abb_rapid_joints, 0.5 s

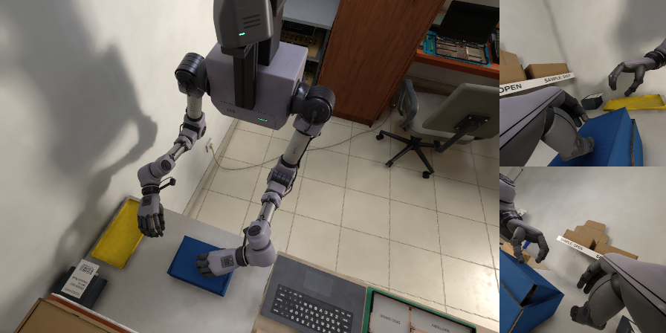R joints -8 11 122 51 -42 -28, 506 -181 957, 53 43 -73, 69 29 67, 30, tips 15 24 124, 22 69 125, 5 68 125, -13 69 122, -33 69 109. L joints 14 -9 100 52 -77 -37, 534 14 944, 7 -61 -79, -61 60 -51, 27, tips 15 -27 124, 22 -69 126, 5 -69 125, -13 -69 122, -33 -70 109. Torso joints 488. Base. Camera 713 234 1921, -51 -18 -84, -35 94 1
T_ROB_R: MoveAbsJ [-8.1,10.6,121.7,50.8,-42.0,-28.2], vmax, fine, tool0;
T_ROB_R: g_MoveTo 30.0;
T_ROB_R: Set_thumb [15.0,23.5,124.1];
T_ROB_R: Set_index [22.4,68.7,125.2];
T_ROB_R: Set_middle [5.0,68.3,125.4];
T_ROB_R: Set_ring [-12.7,69.0,121.9];
T_ROB_R: Set_little [-32.7,69.2,109.3];
T_ROB_L: MoveAbsJ [14.3,-9.1,100.5,52.2,-77.0,-37.4], vmax, fine, tool0;
T_ROB_L: g_MoveTo 26.7;
T_ROB_L: Set_thumb [15.1,-27.2,124.3];
T_ROB_L: Set_index [22.4,-69.1,125.6];
T_ROB_L: Set_middle [5.0,-68.6,125.4];
T_ROB_L: Set_ring [-12.7,-68.9,121.8];
T_ROB_L: Set_little [-32.8,-69.7,109.2];
Set_torso [487.6];
Set_base [0.0,0.0,0.0];

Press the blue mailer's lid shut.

T_ROB_R: MoveAbsJ [-5.3,15.8,110.5,34.0,-24.2,-15.5], vmax, fine, tool0;
T_ROB_R: g_MoveTo 28.0;
T_ROB_R: Set_thumb [14.5,25.3,124.4];
T_ROB_R: Set_index [22.2,68.0,125.7];
T_ROB_R: Set_middle [5.0,68.8,125.1];
T_ROB_R: Set_ring [-13.1,68.9,121.9];
T_ROB_R: Set_little [-32.5,69.0,109.3];
T_ROB_L: MoveAbsJ [12.5,-8.8,97.9,53.1,-74.9,-41.2], vmax, fine, tool0;
T_ROB_L: g_MoveTo 31.2;
T_ROB_L: Set_thumb [15.1,-22.1,124.9];
T_ROB_L: Set_index [22.2,-68.5,125.0];
T_ROB_L: Set_middle [5.0,-68.5,125.5];
T_ROB_L: Set_ring [-12.6,-68.9,121.8];
T_ROB_L: Set_little [-32.4,-69.5,109.2];
